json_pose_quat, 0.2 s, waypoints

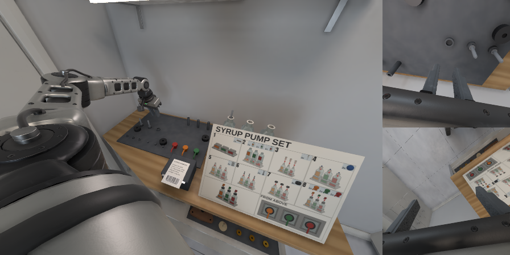R 371 -284 432, 0 0 -100, 0 100 0, 110. L 407 655 126, 26 10 -96, -35 94 0, 26. Base. Head 44 40. Camera 101 60 548, 55 54 -64, 70 -71 0
{"right": {"position": [0.371, -0.284, 0.432], "rotation": [0.000, 0.001, 1.000, 0.000], "gripper": 0.110}, "left": {"position": [0.407, 0.655, 0.126], "rotation": [0.137, -0.177, 0.974, 0.026], "gripper": 0.026}, "base": [0.000, 0.000, 0.000], "head": [0.776, 0.690]}

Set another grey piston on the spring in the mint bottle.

{"left": {"position": [0.386, 0.694, 0.109], "rotation": [0.145, -0.181, 0.972, 0.028]}, "head": [0.773, 0.690]}
